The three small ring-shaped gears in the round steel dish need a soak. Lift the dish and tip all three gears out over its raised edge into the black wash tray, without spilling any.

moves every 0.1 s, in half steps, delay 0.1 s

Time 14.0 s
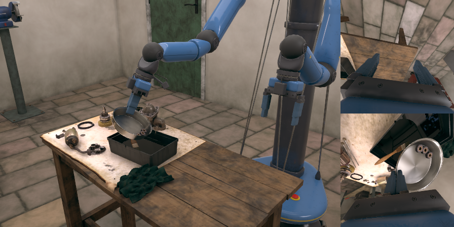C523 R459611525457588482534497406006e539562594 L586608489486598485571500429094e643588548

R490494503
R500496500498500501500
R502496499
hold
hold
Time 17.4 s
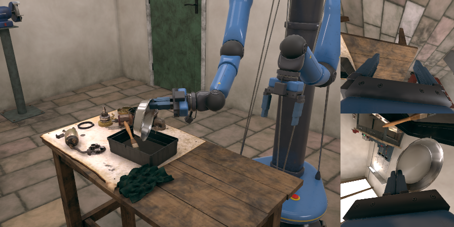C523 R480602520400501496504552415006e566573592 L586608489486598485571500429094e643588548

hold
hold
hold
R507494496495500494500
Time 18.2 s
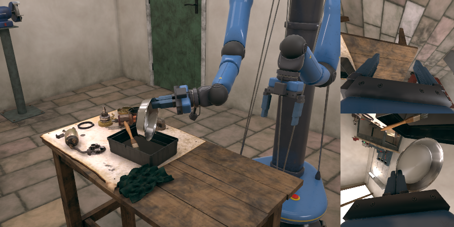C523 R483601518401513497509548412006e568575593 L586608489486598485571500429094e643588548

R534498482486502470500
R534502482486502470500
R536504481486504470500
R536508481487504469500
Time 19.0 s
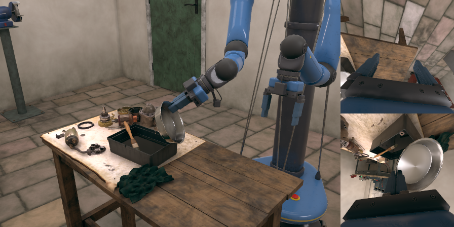C523 R499604510419558494523523405006e570573590 L586608489486598485571500429094e643588548

R539516481486504467500
R539518481487504469500
R539520481486502470500
R539522481484502469500
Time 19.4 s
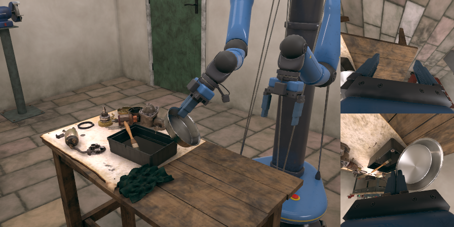C523 R507608506436576489525508403006e569571588 L586608489486598485571500429094e643588548

R539524481486502467500
R537528482487504469500
R536532483487504469500
R534536482486502467500
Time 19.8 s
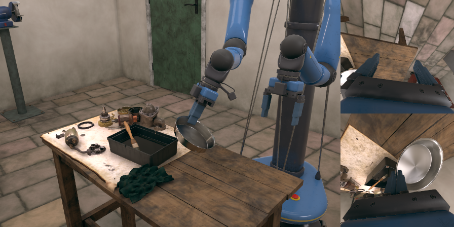C523 R516614501456588483523492403006e567570587 L586608489486598485571500429094e643588548

R533538483484502469500
R528544487484502469500
R525548490486502467500
R519548492486502467500
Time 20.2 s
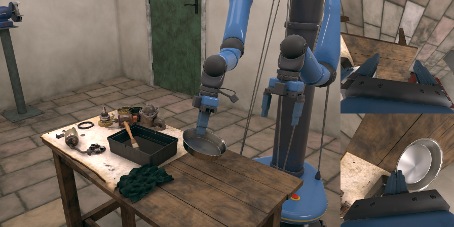C523 R523624498479594475518478404006e564570588 L586608489486598485571500429094e643588548

R513548494486502470500
R507544496489502478500
R506538498493502485500
R503528500
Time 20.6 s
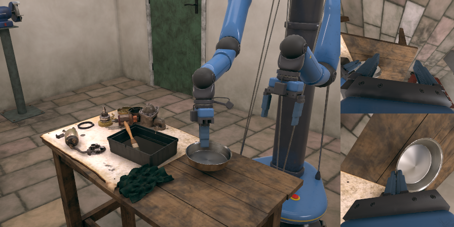C523 R527635496500594467510467406006e560568588 L586608489486598485571500429094e643588548

R501520502
R500512500
R500508500
hold
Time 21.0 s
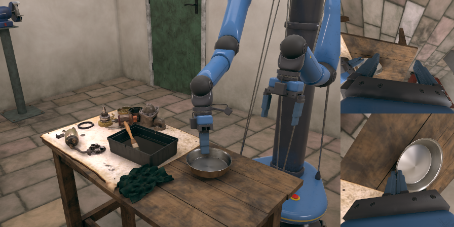C523 R527641496502594466508466406006e559567587 L586608489486598485571500429094e643588548

hold
hold
R500498500499500498530
hold
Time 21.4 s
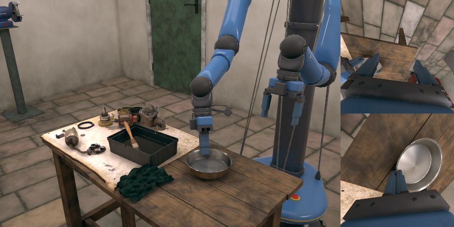C523 R527641496502594466508466406006e559567587 L586608489486598485571500429094e643588548

hold
hold
hold
hold
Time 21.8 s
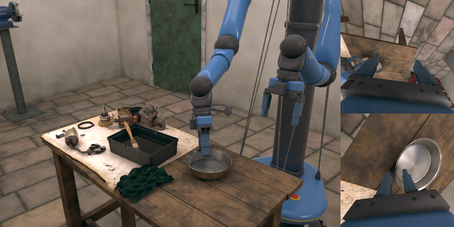C523 R527641496503594466508466406036e559567586 L586607489486598485571500429094e643588548

R501496502
R500474510
R499448521
R499424530
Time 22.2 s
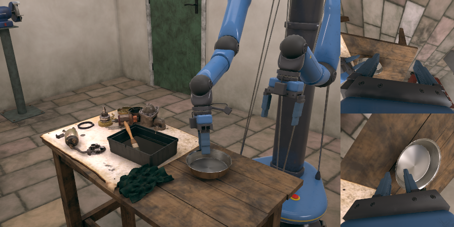C523 R527639497503594466508466406036e559568588 L586608489486598485571500429094e643588548

R498410533
R499418530
R498436523
R497466513
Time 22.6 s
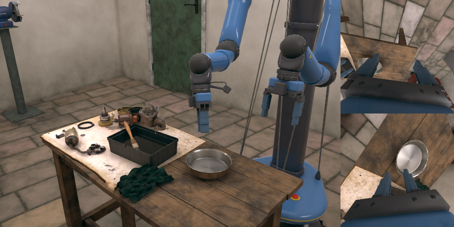C523 R527621504503594465508465407036e561574595 L586607489486598485571500429094e643588548

R500490503
hold
hold
hold
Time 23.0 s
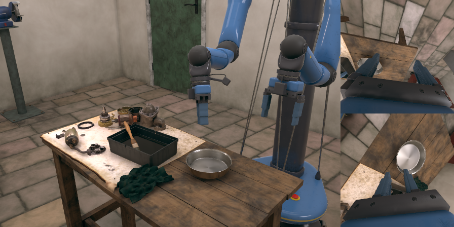C523 R526616505503594466508466406036e561574595 L586608489486598485571500429094e643588548

hold
hold
hold
hold
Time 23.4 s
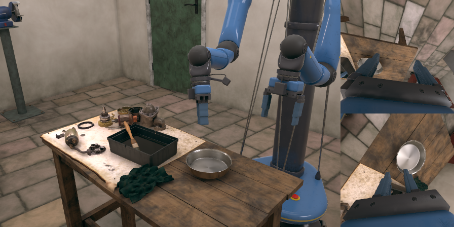C523 R526616505503594466508466406036e561574595 L586607489486598485571500429094e643588548

hold
hold
hold
hold
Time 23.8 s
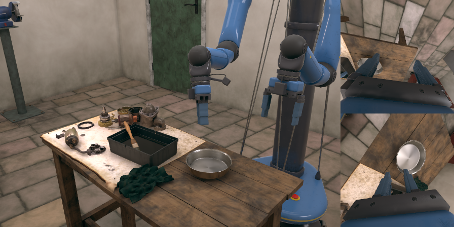C523 R526616505503594466508466406036e561574595 L586607489486598485571500429094e643588548

hold
hold
hold
hold
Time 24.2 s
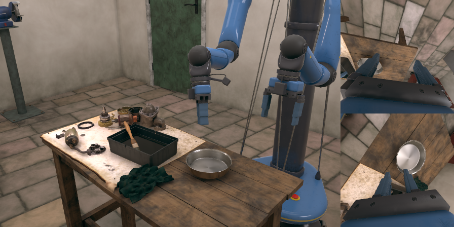C523 R526616505503594466508466406036e561574595 L586608489486598485571500429094e643588548

done
